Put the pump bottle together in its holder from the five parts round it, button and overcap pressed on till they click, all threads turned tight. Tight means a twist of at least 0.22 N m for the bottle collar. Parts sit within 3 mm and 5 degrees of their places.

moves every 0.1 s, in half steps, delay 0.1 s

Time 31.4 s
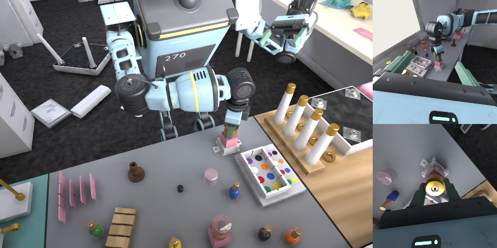C549 R539661382500600500529500596045e462612379 L577603429443526422430534563110e623656506

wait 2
R500504500500500500500
hold
R502504500500508500500
R502504500500546500500
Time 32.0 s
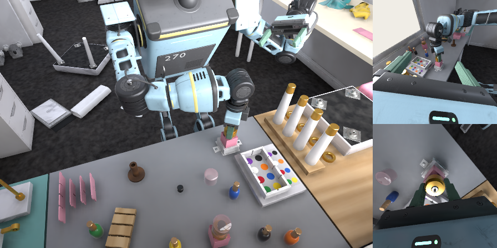C549 R539661382500600500529500596045e462613378 L577603429443526422430534563110e623656506

R500504498500588500500
R500504498500610500500
R500504498500614500500
R500504498500614500500
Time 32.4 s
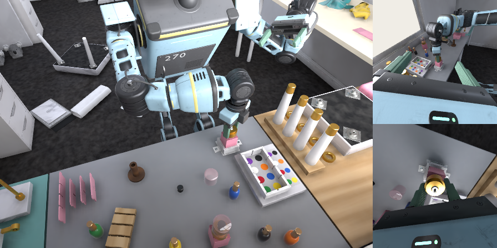C549 R539661382500600500574500567045e462613379 L577603429443526422430534563110e623656506

R500504498500616500500
R502504498500614500500
R502504498500614500500
R500504498500616500500
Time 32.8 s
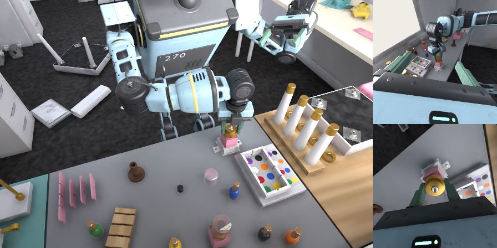C549 R539661382500600499600500491045e462615379 L577603429443526422430534563110e623656506

R500504498500616500500
R500504498500616500500
R502504498500616500500
R502504498500616500500
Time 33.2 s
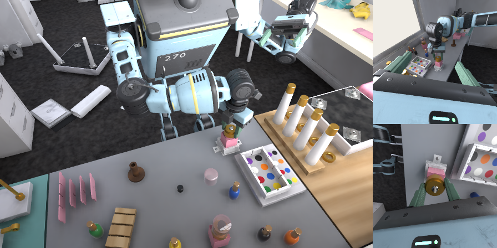C549 R539661382500600499560500420045e462616379 L577603429443526422430534563110e623656506

R502504498500614498500
R502504498500616498500
R500504498500614500500
R500504498500614500500
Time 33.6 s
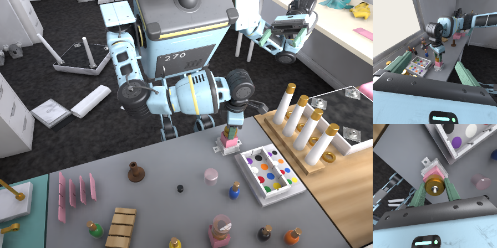C549 R539662382500600500480500402045e462618379 L577603429443526422430534563110e623656506

R500504498500616500500
R502504498500616500500
R502504498500616500500
R502504498500616500500
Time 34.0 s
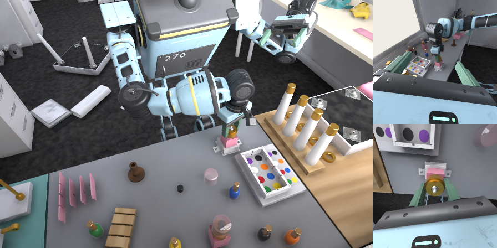C549 R539662382500600500414500449045e463620380 L577603429443526422430534563110e623656506

R500504498500614500500
R500504498500614500500
R502504498500614500500
R502506498498616500500
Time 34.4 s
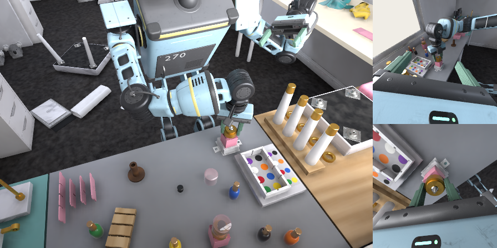C549 R539662382500600500404500529045e463623380 L577603429443526422430534563110e623656506

R502504498498608500500
R500504498500568498500
hold
R500504496500506498500
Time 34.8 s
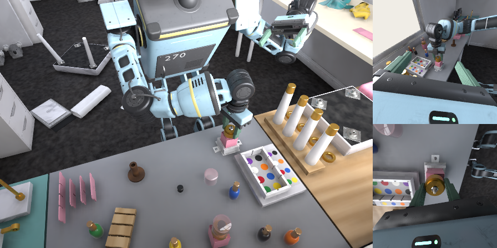C549 R539662382500600500445500584045e464626381 L577603429443526422430534563110e623656506

hold
R502504496500502500511
hold
R500502500
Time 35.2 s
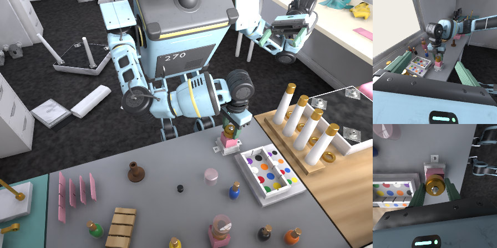C549 R539662382500600500447500585055e464626381 L577603429443526422430534563110e623656506

hold
R500500500500492500500e496488498
R500500500500454500500e493468493
R500498500500412498500
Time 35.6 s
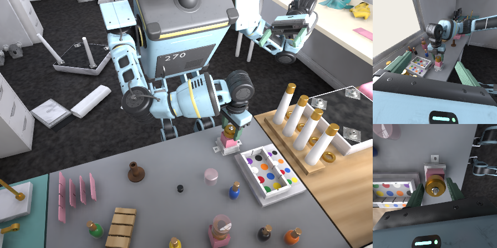C549 R539663382500600500446500584056e464625381 L577603429443526422430534563110e623656506

R500500500500392498500
R500500500500388500500
R500500500498386500500
R500500500500386500500
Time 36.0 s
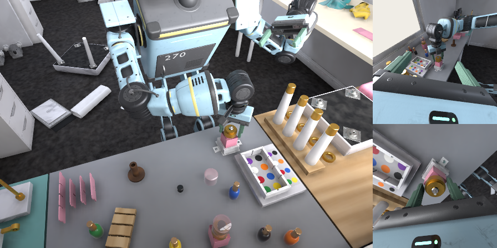C549 R539662382500600500404500527056e463620380 L577603429443526422430534563110e622656506

R500500500500388500500
R500500500500388498500
R500498500500388498500
R500500500500386500500
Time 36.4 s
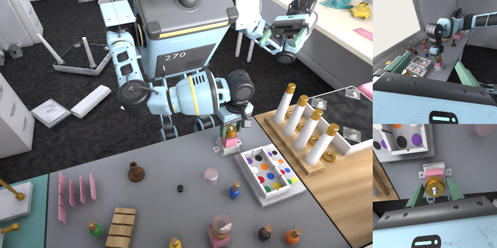C549 R540662382500600499415500447056e462618379 L577603429443526422430534563110e622656506

R500500500500386500500
R502500500500388500500
R500500500500386500500
R500500502500386500500
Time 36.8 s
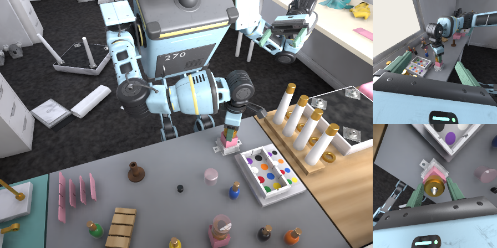C549 R540662382500600499483499401056e462616379 L577603429443526422430534563110e622656506

R500500500500388498500
R500500500500388498500
R500500500500388500500
R500500500500388500500
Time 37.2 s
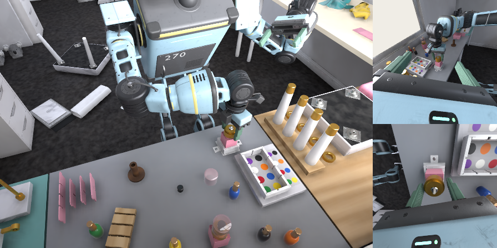C549 R540662382501600499562499421056e462615379 L577603429443526422430534563110e622656506

R500500500500386500500
R500500500500388500500
R500500500500388500500
R500500500500386500500
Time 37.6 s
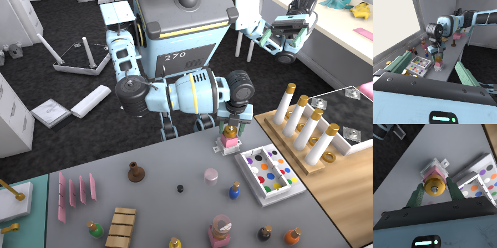C549 R540662382500600500600500493056e462613379 L577603429443526422430534563110e622656506

R500500500500386498500
R500500500500388498500
R500500500500388500500
R500500500500394500500
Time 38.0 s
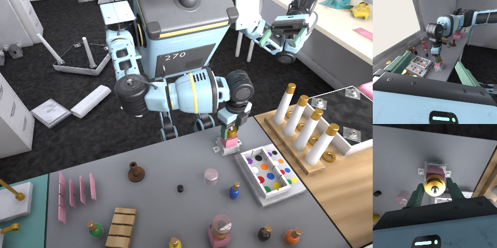C549 R539662382501600500572500569056e461612379 L577603429443526422430534563110e622656506

R500500500500432500500
R500500500
hold
R500500500500500500476
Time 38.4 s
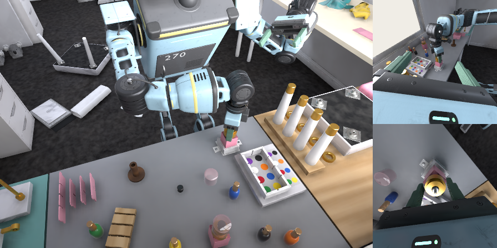C549 R540662382500600500529500596056e462612379 L577603429443526422430534563110e622656506

hold
hold
hold
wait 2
R500500500500548500500
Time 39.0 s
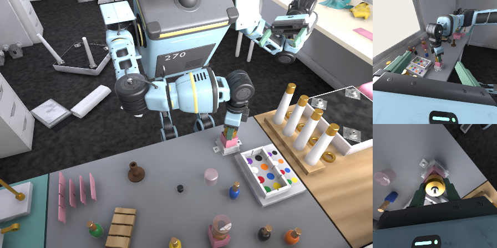C549 R540662382500600500529500596045e462612379 L577603429443526422430534563110e622656506

R500500500500594500500
R500500500500612500500
R500500500500612500500
R500500500500612500500
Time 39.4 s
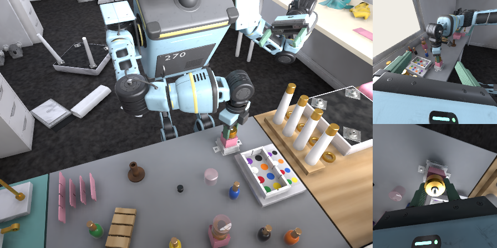C549 R539662382501600500574500567045e462613379 L577603429443526422430534563110e622656506

R502500500500612500500
R502500500500614500500
R502500500500614500500
R502500500500612500500
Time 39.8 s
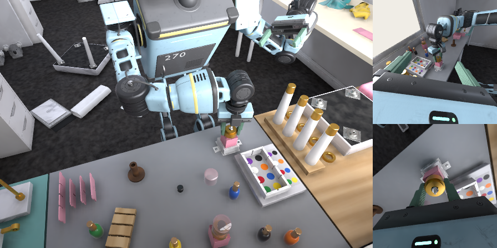C549 R539663382500600499599500490045e462614379 L577603429443526422430534563110e622656506

R502500500500612498500e496498498
R502500500500614498500
R500500500500614498500
R502500500500614498500
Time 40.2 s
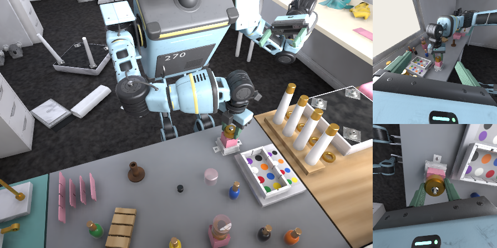C549 R539663382500600499559500420045e462614379 L577603429443526422430534563110e623656506

R502500500500614498500
R502500500500612500500
R502500498500614500500
R502500498500614498500
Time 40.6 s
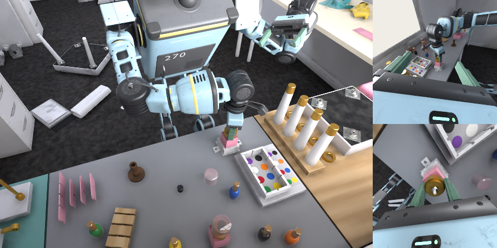C549 R539663382500600500480499402045e462616379 L577603429443526422430534563110e623656506

R502500498498614498500
R502500498498614500500
R502500498500614500500
R500500498500614498500
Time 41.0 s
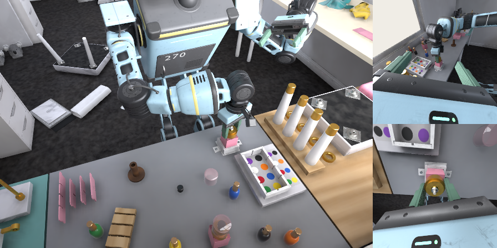C549 R539663382500600500414499449045e463618379 L577603429443526422430534563110e623656506

R500500498498614500500
R500500496498614500500
R500500496498614500500
R500500496498614500500
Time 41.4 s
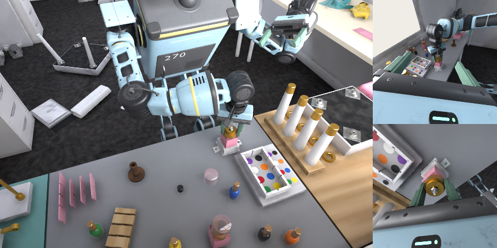C549 R540663382500600500405500530045e463620380 L577603429443526422430534563110e623656506

R500500498498606500500
R500500498500566500500
R500500498500524500500
hold
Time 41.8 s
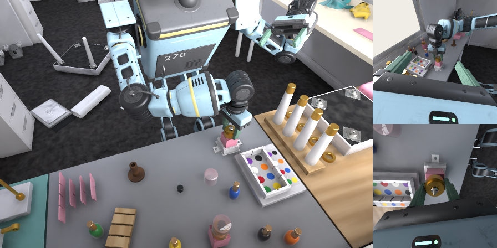C549 R540663382500600500446500584045e463622380 L577603429443526422430534563110e623656506

R500500498
R500500498498500500511
hold
hold
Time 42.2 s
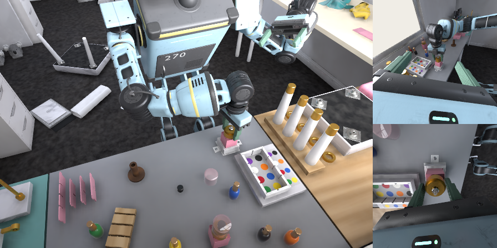C549 R540663382500600500448500585056e463622380 L577603429443526422430534563110e623656506

hold
R500500500500492500500
R500500500500454500500
R500500500500412500500
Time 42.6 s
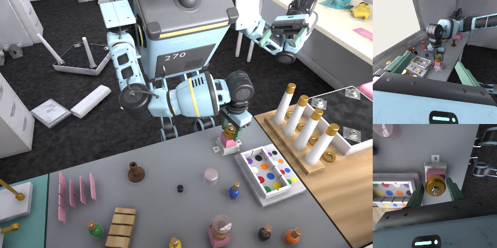C549 R540663382500600500443500582056e463622380 L577603429443526422430534563110e623656506

R500500500500390500500
R500500500500388500500
R500500500500388500500
R500500500500388500500
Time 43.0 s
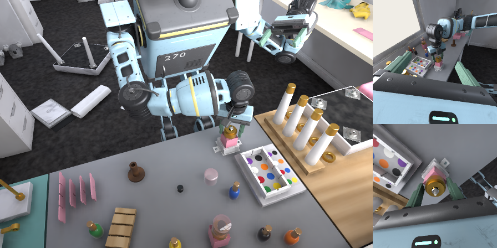C549 R540663382500600500401500517056e463620380 L577603429443526422430534563110e623656506

R500500500500386498500
R500500500500388498500
R500500500500388500500
R500500500500386500500
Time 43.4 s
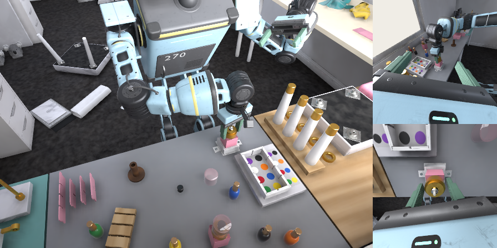C549 R540663382500600500421500439056e462618379 L577603429443526422430534563110e623656506

R500500500500386498500
R500500500500388498500
R500500500500386500500
R500500502500386500500
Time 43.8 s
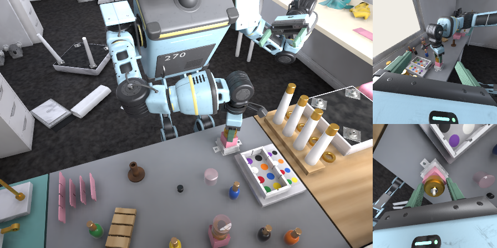C549 R539663382500600500493500400056e462616379 L577603429443526422430534563110e623656506

R500500502500388500500
R500500500500390498500
R500500500500388498500
R500500500500388500500
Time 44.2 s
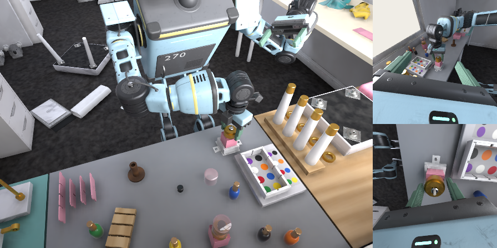C549 R540663382501600500569499428056e462615379 L577603429443526422430534563110e623656506

R500500500500386500500
R500500500500386500500
R500500500500386498500
R500500500500386498500
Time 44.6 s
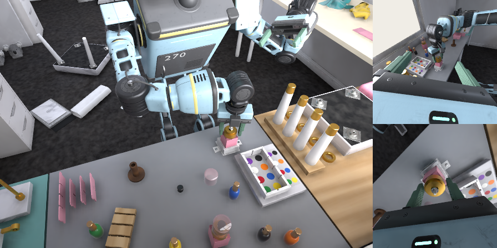C549 R540663382500600500600500504056e462613379 L577603429443526422430534563110e623656506

R500500500500388500500
R500500500498388500500
R500500500498386500500
R500500500500396500500
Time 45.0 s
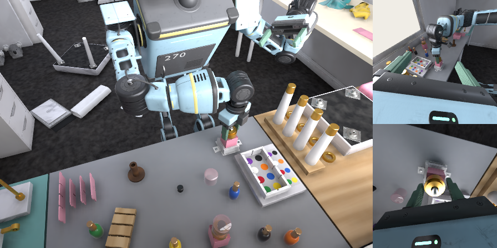C549 R540663382501600499564500577056e462613379 L577603429443526422430534563110e623656506

R500498500500434500500
hold
R500500500
R500500500500500500477
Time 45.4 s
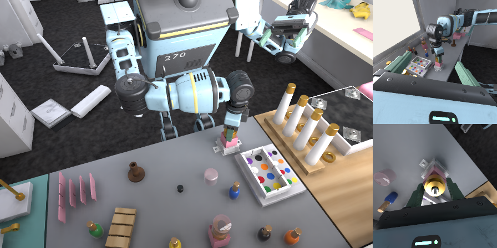C549 R540663382500600499529500596056e462612379 L577603429443526422430534563110e623656506

hold
R500500500
hold
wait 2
R500500500500546500500
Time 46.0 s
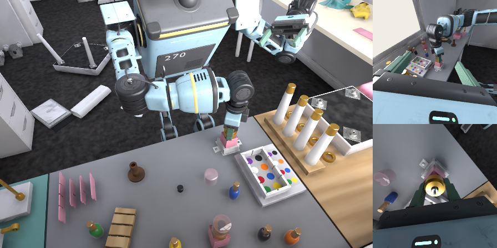C549 R540663382500600499529500596046e462612379 L577603429443526422430534563110e623656506

R500500500500590500500
R500500500500606500500
R500500500502608500500
R500500500502608500500
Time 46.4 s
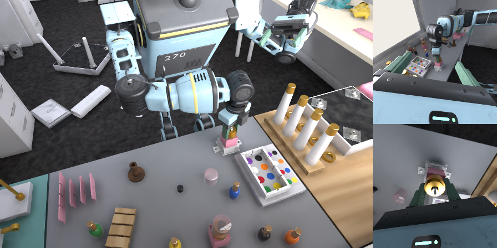C549 R539663382500600499579500561046e462613379 L577603429443526422430534563110e623656506

R502500500500610500500
R502502500500610500500
R502500500500610500500
R500500500500608498500
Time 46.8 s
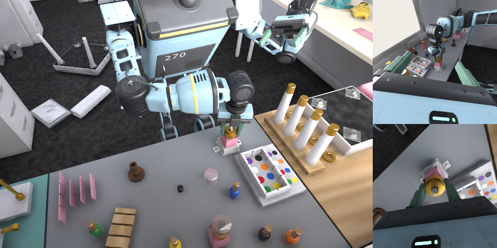C549 R539663382500600499599500484046e462614379 L577603429443526422430534563110e623656506

R502500500500608498500
R502500500500610500500
R502500500500610500500
R500500500500610498500
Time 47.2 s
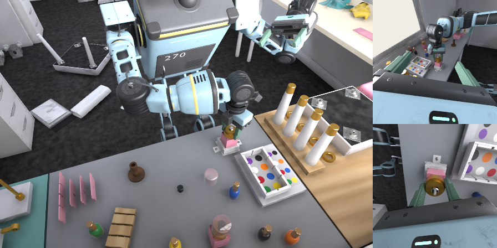C549 R539663382500600499558500418046e462615379 L577603429443526422430534563110e623656506

R500500498500610498500e494500499
R500500498500608500500
R502500498500610500500
R502500498498608500500
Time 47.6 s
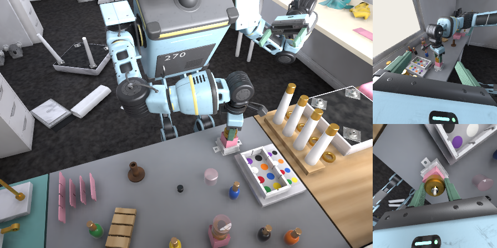C549 R539663382500600500480500402046e462616379 L577603429443526422430534563110e623656506

R500502498498608500500
R500502498500610500500
R500502498500610500500
R500502498500610500500
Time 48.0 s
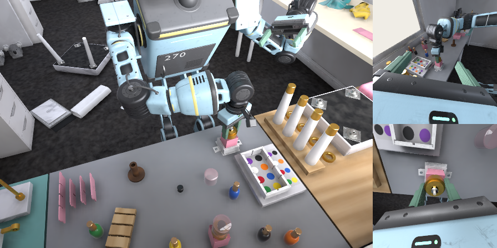C549 R540663382500600500416500446046e462618379 L577603429443526422430534563110e623656506

R500502500500608500500
R500502500500610500500
R500502500500610500500
R500502498500610500500
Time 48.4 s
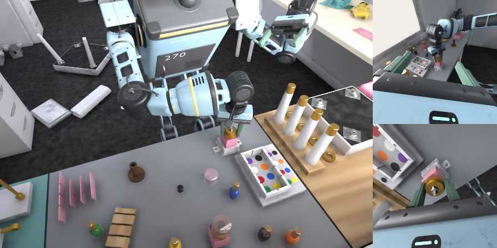C549 R539663382500600499403500523046e462620380 L577603429443526422430534563110e623656506

R502502498500606500500
R502502498500588500500
R502502498500566500500
R502500500500544498500
